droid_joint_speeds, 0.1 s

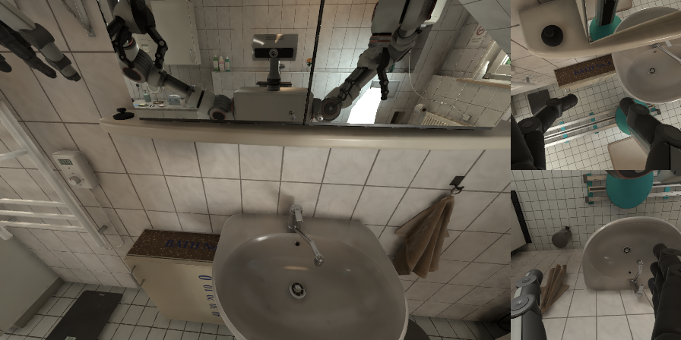R joints 26 135 10 119 -33 100 117, 243 -330 1324, 0 0 -100, 0 100 0, 126, tips 0 -75 145, 23 74 147, 0 74 147, -23 74 147. L joints 151 58 -100 85 -65 107 -79, 447 353 1433, 42 -14 -90, -36 -93 -2, 50, tips 0 38 145, 23 -102 129, 0 -30 147, -23 -102 129. Torso joints 701. Base. Head 4 33. Camera 139 6 1452, 84 6 -54, 7 -100 0

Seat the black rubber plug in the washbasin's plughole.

[-0.01, 0.00, 0.00, 0.00, 0.00, -0.01, 0.00, 0.00, 0.000, 0.000, 0.000, 0.000, 0.000, 0.000, 0.000, 0.000, 0.000, 0.000, 0.000, 0.000, -0.19, 0.31, -0.02, -0.26, -0.23, -0.34, -0.84, 0.64, 0.000, 0.000, 0.000, 0.000, -0.009, -0.019, 0.000, -0.074, 0.009, 0.000, -0.010, -0.019, 0.001, 0.000, 0.000, 0.00, 0.00, 0.00]
